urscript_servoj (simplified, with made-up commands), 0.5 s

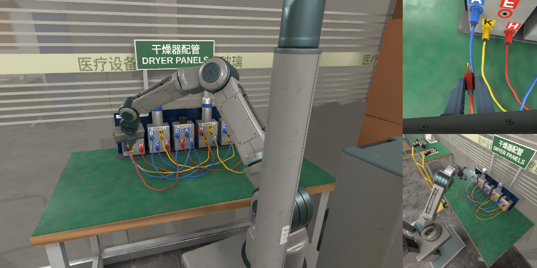R joints -4 40 36 86 -53 41 56, 674 276 114, 50 7 -87, 12 -99 0, 14. Torso joints 434. Camera -305 373 535, 85 -38 -36, -41 -91 1
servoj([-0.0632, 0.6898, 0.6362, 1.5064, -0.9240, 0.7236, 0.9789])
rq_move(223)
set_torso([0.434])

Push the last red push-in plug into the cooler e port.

servoj([-0.1125, 0.8303, 0.5260, 1.2267, -0.9006, 0.8501, 1.0457])
rq_move(254)
